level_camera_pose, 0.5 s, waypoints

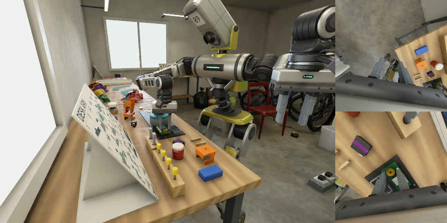R -15 301 671, 0 100 0, -100 0 1, 29. L 309 143 360, 0 100 0, -95 0 31, 38. Base. Camera 352, 0 32 95, 100 1 0
R496575418500600500400500501029 L577536340500600500405500531038 B500500500

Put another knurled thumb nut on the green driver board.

R489557435500600499401500516029
